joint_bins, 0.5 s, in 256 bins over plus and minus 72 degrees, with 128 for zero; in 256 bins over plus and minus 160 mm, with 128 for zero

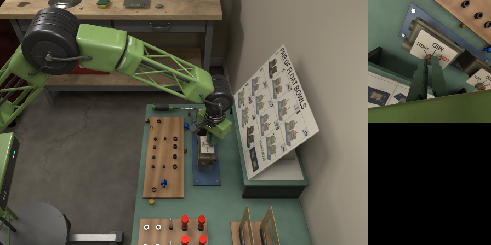R joints 6 43 79 0 58 -41, 972 -100 1021, 0 0 -100, -57 82 0, 10. Torso joints 610. Base. Camera 740 -722 1866, 14 65 -75, 98 -20 1

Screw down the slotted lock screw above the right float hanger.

128 128 128 128 128 204 16 128 128 128 128
